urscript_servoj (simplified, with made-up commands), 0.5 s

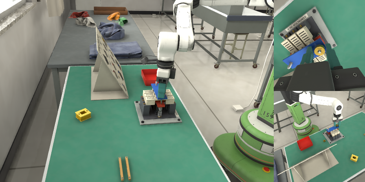R joints 49 87 -113 102 82 -68 -82, 853 -61 137, 0 0 -100, 68 73 0, 35. Torso joints 526. Base. Camera 1409 638 639, -46 -74 -49, -86 50 4
servoj([0.8505, 1.5145, -1.9809, 1.7839, 1.4225, -1.1829, -1.4226])
rq_move(159)
set_torso([0.526])
set_base([0.000, 0.000, 0.0000])

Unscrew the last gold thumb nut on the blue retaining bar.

servoj([0.8210, 1.6008, -2.0462, 1.7987, 1.4862, -1.1010, -0.2979])
set_torso([0.518])
